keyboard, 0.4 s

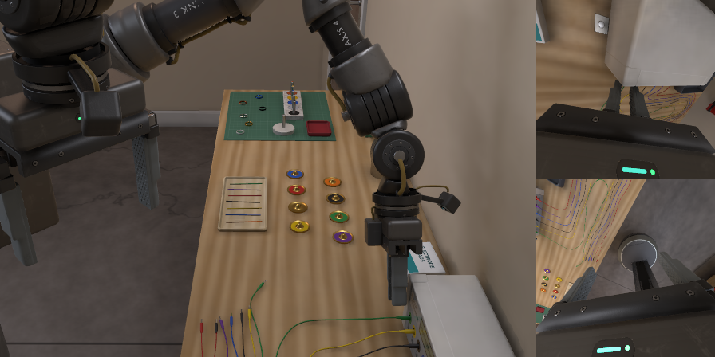R -153 290 423, 0 100 0, -70 0 -71, 110. L 195 582 658, 4 91 -41, 0 -41 -91, 16. Camera 1504, 0 51 86, 100 -1 0

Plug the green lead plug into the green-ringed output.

L> a28 r46 w13
